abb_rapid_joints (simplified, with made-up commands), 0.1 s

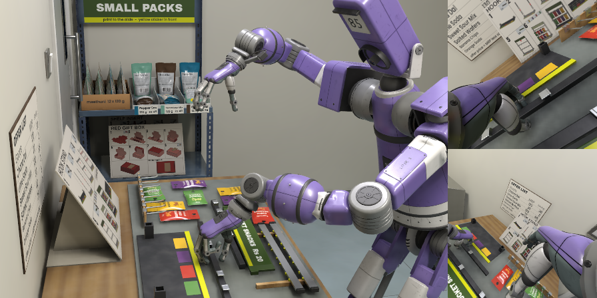R joints 28 102 14 122 93 -61 37, 441 -316 351, 11 12 -99, 99 4 12, 96, tips 15 -12 123, 21 106 124, 4 106 125, -13 107 122. L joints 80 14 -75 79 30 -66 52, 581 -37 24, 1 1 -100, -97 26 -1, 26, tips 15 -26 124, 24 -68 125, 6 -67 125, -10 -40 66. Torso joints 469. Base. Camera 1155 1153 757, -43 -85 -31, -90 44 2
T_ROB_R: MoveAbsJ [28.3,101.9,14.3,121.7,92.6,-61.2,37.2], v10, fine, tool0;
T_ROB_R: g_MoveTo 96.0;
T_ROB_R: Set_thumb [15.0,-12.0,123.1];
T_ROB_R: Set_index [21.1,105.7,124.2];
T_ROB_R: Set_middle [4.0,106.2,125.3];
T_ROB_R: Set_ring [-12.5,106.7,121.6];
T_ROB_L: MoveAbsJ [80.0,14.1,-75.1,79.3,29.5,-65.7,52.5], v10, fine, tool0;
T_ROB_L: g_MoveTo 26.1;
T_ROB_L: Set_thumb [14.9,-26.3,124.0];
T_ROB_L: Set_index [23.6,-67.6,125.4];
T_ROB_L: Set_middle [6.0,-67.3,125.4];
T_ROB_L: Set_ring [-10.1,-40.0,66.4];
Set_torso [469.1];
Set_base [0.0,0.0,0.0];

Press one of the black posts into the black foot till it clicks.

T_ROB_R: MoveAbsJ [28.1,102.0,14.3,121.6,92.6,-61.0,37.2], v10, fine, tool0;
T_ROB_R: Set_thumb [14.9,-11.9,123.1];
T_ROB_L: MoveAbsJ [80.1,14.1,-75.7,78.9,29.6,-65.2,52.7], v30, fine, tool0;
T_ROB_L: g_MoveTo 26.7;
T_ROB_L: Set_thumb [15.1,-25.7,124.4];
T_ROB_L: Set_index [23.7,-67.5,125.0];
T_ROB_L: Set_middle [6.0,-67.5,125.4];
T_ROB_L: Set_ring [-9.3,-40.0,66.0];
Set_base [-0.1,-0.1,0.0];
